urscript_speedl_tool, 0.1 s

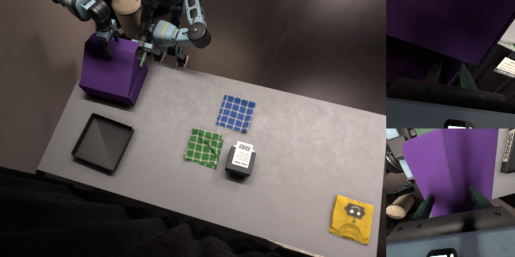R -437 1126 781, -3 99 -13, -26 -14 -95, 83. L -339 1204 726, -22 0 -97, 96 15 -22, 42. Base. Camera 2142, -4 95 30, 100 4 0

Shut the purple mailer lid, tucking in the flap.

speedl(in_tool([0.000, 0.000, 0.000, 0.00, 0.00, 0.00]), a=5) # right
rq_move(63) # right
speedl(in_tool([-0.005, 0.013, -0.011, 0.12, 0.00, -0.01]), a=5) # left
rq_move(158) # left
set_base([0.000, 0.000, 0.00])
